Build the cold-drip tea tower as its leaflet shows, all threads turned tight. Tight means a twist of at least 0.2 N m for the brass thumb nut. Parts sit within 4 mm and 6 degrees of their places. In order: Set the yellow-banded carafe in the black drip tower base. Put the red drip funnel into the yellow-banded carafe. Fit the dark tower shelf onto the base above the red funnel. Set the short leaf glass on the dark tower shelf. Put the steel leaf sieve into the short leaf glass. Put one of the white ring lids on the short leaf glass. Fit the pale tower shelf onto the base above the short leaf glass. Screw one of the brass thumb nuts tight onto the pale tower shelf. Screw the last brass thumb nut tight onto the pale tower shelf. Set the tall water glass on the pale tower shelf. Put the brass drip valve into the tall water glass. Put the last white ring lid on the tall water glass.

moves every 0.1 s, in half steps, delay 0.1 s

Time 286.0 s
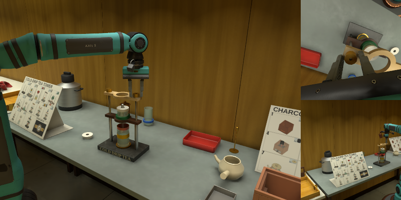C519 R484581495500600500401500485036

R496496499500364500500
R498498499500364500500
R499498499500364500500
R497498499500364500500
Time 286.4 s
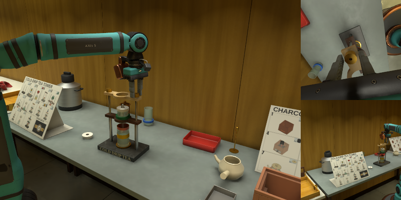C519 R484581495500600500444500417036

R497498499500370500500
R496498499500408500500
hold
hold
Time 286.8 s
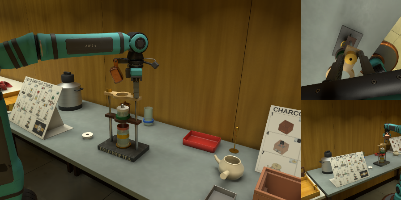C519 R484581495500600500515501401036

R498496500500498500464
hold
hold
hold
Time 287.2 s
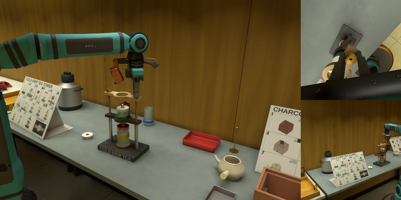C519 R484581495500600500522500402026

R498496500500508500500
R498496500500546500500
R498496500500590500500
R498496498500622500500
R498496498500634500500
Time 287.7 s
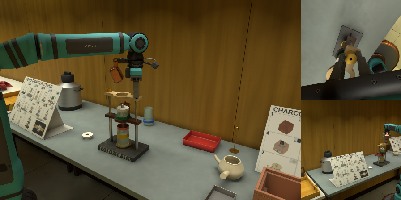C519 R484581496500600500499500400026

R498496498500636500500
R497496499500636500500
R499498498498636501500
R497498497499636501500
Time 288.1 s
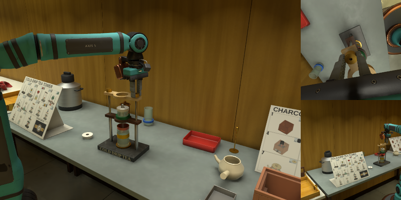C519 R484581496500600501434500425026

R497496498499636502500
R497496497500636500500
R496496497500636500500
R496498498500636502500
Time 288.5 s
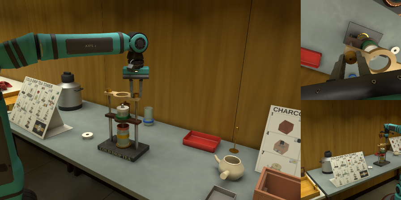C519 R485581496500600500400500507026

R497498497501638502500
R496498497501638502500
R496498498501638502500
R497496498500636500500
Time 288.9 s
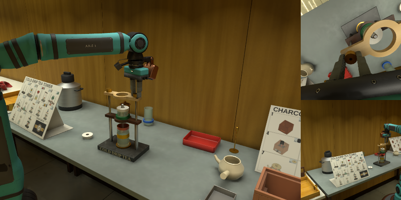C519 R485581496500600500437500578026

R496496498500636500500
R496496499500636500500
R496498498500636500500
R496498499500636500500
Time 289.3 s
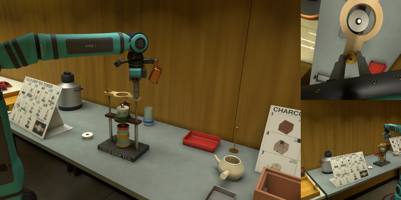C519 R485581495500600500515500599026

R496498499500636500500
R497496499500638500500
R496496498500638500500
R496498499500636500500
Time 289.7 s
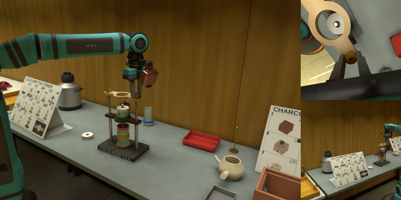C519 R485581495500600500582500557026

R496498498500636500500
R496498499500636500500
R496498500500636500500
R498496498500630500500
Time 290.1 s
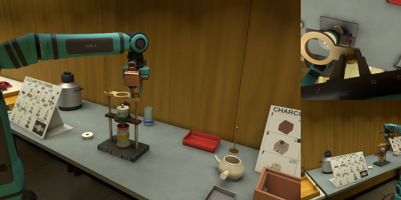C519 R484581495500600500598500478026

R497496499500592500500
hold
hold
hold
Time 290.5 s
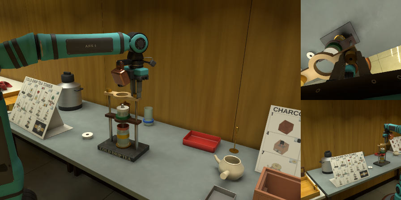C519 R484581495500600500569500427026

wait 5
R497494500
hold
hold
R497494500500500500510
hold
hold
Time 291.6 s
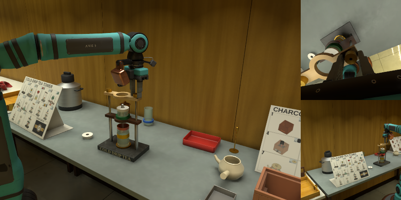C519 R484581496500600500568500426036

hold
R499498499500476500500
R499498499501432499500
R499498499501394499500
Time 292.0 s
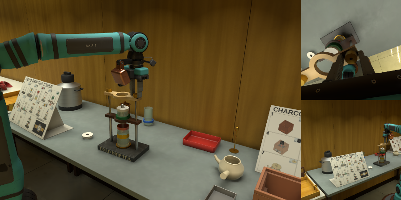C519 R484580496500600500573500432036

R496498498500372500500
R496498497500366500500
R497498499500364500500
R498498498500362498500
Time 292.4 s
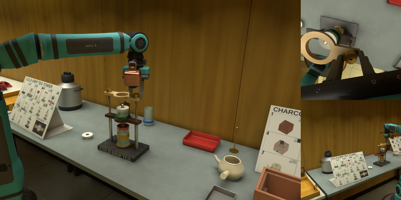C519 R484581496499600500600501500036

R498498500500362498500
R496498499501364498500
R497496498500364500500
R496496499500364500500
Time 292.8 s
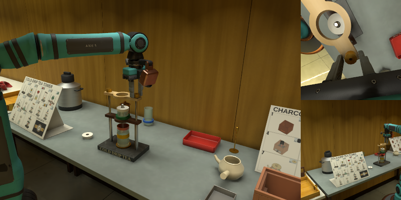C519 R484581496500600500568500573036

R497498500500364500500
R497498499502364499500
R498498499502364500500
R498496498502362500500
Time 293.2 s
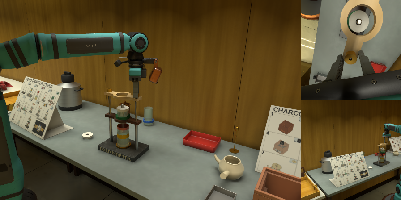C519 R484581496500600500493500600036

R498498500500362500500
R498498499500364500500
R497498498501364498500
R497496497501364499500
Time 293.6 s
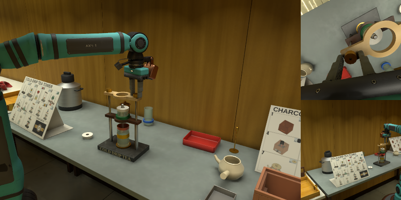C519 R485581496500600500422500562036

R496496498500364500500
R497498499500364500500
R498498500500364500500
R498498500500362500500
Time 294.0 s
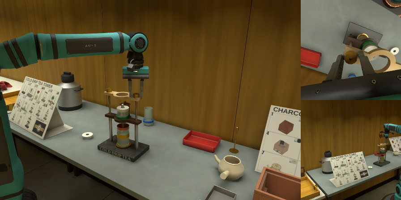C519 R484581496500600500401500485036

R498496500500362500500
R498498499500364500500
R497498498500364500500
R497498497500364500500
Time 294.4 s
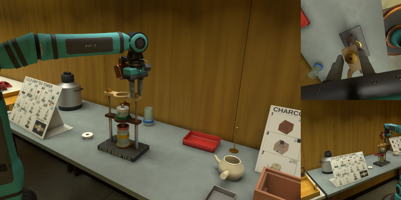C519 R484580496500600500436500423036

R497496499500364500500
R498498499500388500500
R498498500500432500500
hold
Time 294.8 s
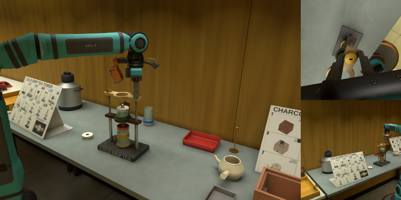C519 R484581496500600501515501401036

hold
R497498497498498500464
hold
R496498499500500500500
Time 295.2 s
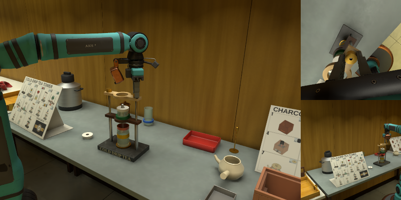C519 R484581496500600500522500402027

hold
R496498499500526500500
R496498499500570500500
R496498499500608500500
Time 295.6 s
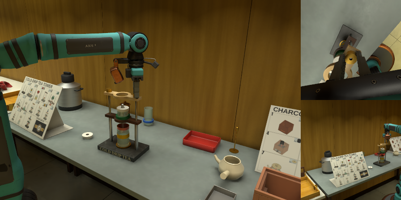C519 R484581496500600500514500401026

R496498500500630500500
R498498498500636500500
R497498499500638500500
R497498499500638500500
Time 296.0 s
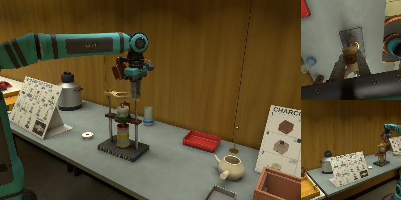C519 R484581496500600500442500419026

R497498500500636500500
R496498499500636500500
R496498498500638500500
R496498499500638500500
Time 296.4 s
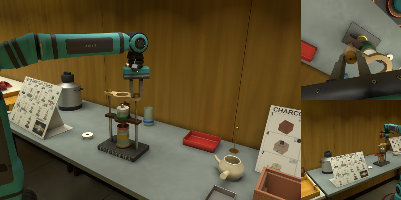C519 R484581496500600500401500487026

R496498500500638500500
R498498498500638500500
R497498499500638500500
R497498499500638500500
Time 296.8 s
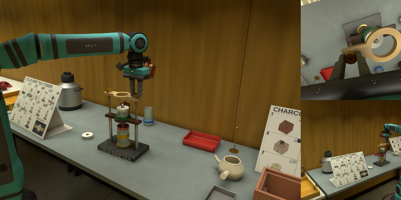C519 R484581496500600500424500565026

R497498500500636500500
R497498498500636500500
R496498499500638500500
R496498499500638500500
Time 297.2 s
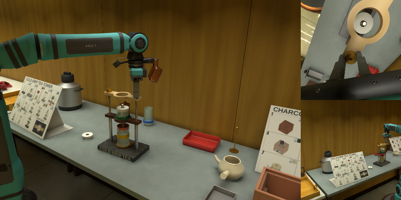C519 R484581496500600500496500600026

R496498498500638500500
R498498499500638500500
R497498499500638500500
R497498500500638500500
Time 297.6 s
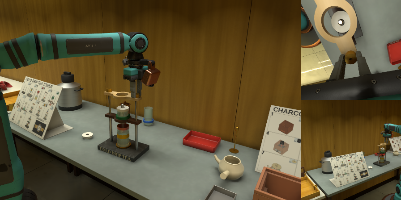C519 R484581495500600500571500570026

R497498500500636500500
R496498498500626500500
R496498499500610500500
R496498500500596500500
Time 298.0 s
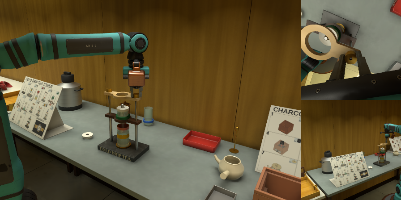C519 R484581496500600500600500499026

R498498498500586500500
R498498498500570500500
R497498499500544500500
hold
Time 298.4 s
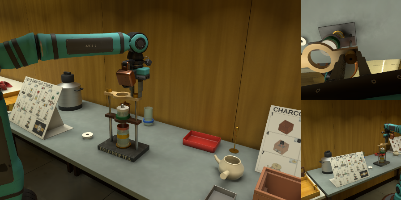C519 R484581496500600500589500454027

hold
hold
hold
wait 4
R496500498500504500524
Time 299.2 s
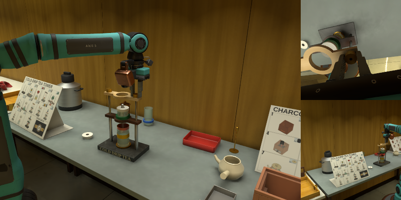C519 R485581496500600500587500450026

hold
hold
hold
R497496499
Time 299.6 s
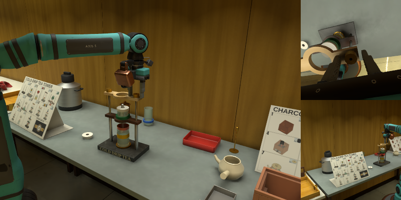C519 R484581495500600500586500449050

hold
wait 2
R499464503
R502432511500498500500
R503416521498488501500
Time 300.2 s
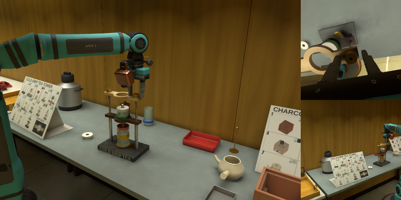C519 R484580496500600500586500449050

R502426531497476502500
R500448539493464504500
R497466542492458502500
R496482544490454502500
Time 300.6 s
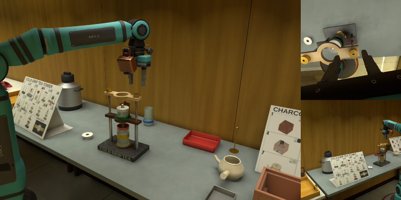C519 R485567500499600498591500459050

R495488543490454502500
R495490545490454501500
R495492544490454502500
R497494545490454501500
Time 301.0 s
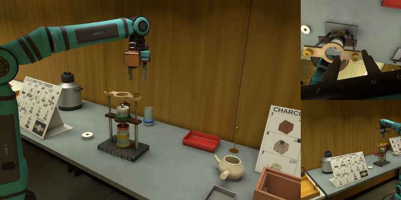C519 R485565508499600491599500485050

R498496544490456499500
R496500548488456498500
R497504550488456497530
R498508552488454497500
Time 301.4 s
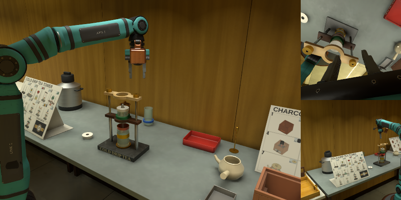C519 R485565516502599485599500512050

R498512555489454496500
R499518558489456495500
R502524562489456494500
R501530565488456493500
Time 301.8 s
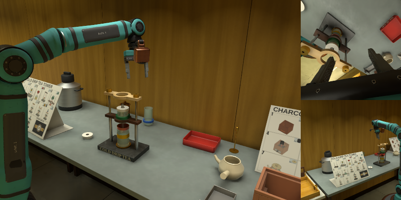C519 R485567526509597479592500539080

R502536568487456491500
R502542571487456490500
R501544569490456490500
R501544567490456490500
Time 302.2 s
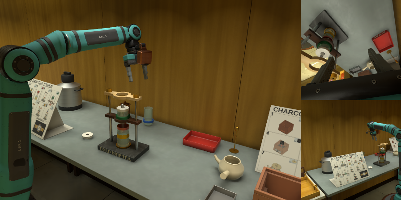C519 R486573538520595475579500562080

R500546562492456490500
R502546559493454490500
R501544557495454488500
R499542553496454488500
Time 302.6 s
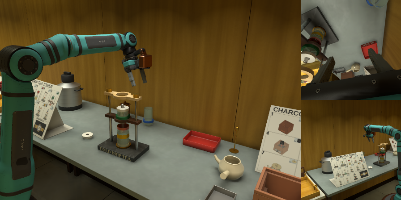C519 R487582549531592477559500581080

R499542550498454489500
R499542548497454490500
R500542548498454490500
R499542549498454490500
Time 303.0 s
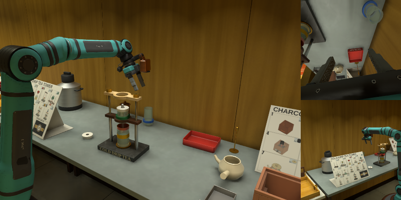C519 R487590558543589484535500594080

R497544547499454490500
R498544546500454490500
R499548545501454490500
R500554548503454490500
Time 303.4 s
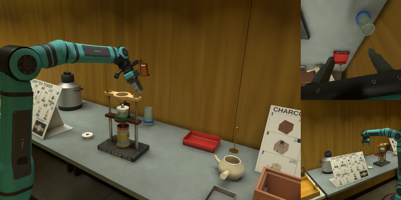C519 R487597567551586496508501600080

R502560548504454490500
R505572546502456492500
R506580543503460492500
R509578535503472495500
